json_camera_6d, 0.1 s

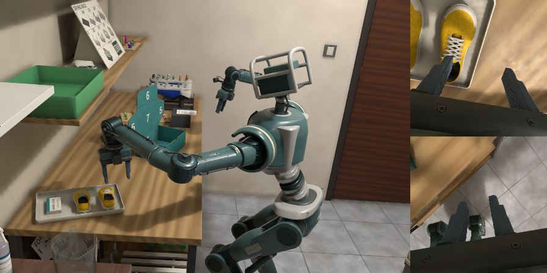R 76 -140 2073, -29 83 48, 48 -31 82, 30. L -330 154 1490, 0 91 42, 92 -16 36, 72. Base. Camera 1630, 7 -92 -38
{"right": {"position": [0.076, -0.140, 2.073], "rotation": [-0.828, -0.466, 0.312, 0.481, -0.305, 0.822], "gripper": 0.030}, "left": {"position": [-0.330, 0.154, 1.490], "rotation": [-0.396, -0.386, 0.833, 0.918, -0.162, 0.361], "gripper": 0.072}, "base": [0.000, 0.000, 0.000]}

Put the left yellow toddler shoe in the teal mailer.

{"right": {"position": [0.076, -0.140, 2.073], "rotation": [-0.828, -0.466, 0.312, 0.481, -0.306, 0.822], "gripper": 0.030}, "left": {"position": [-0.354, 0.170, 1.470], "rotation": [-0.378, -0.374, 0.847, 0.926, -0.149, 0.347], "gripper": 0.072}, "base": [0.000, 0.000, 0.000]}
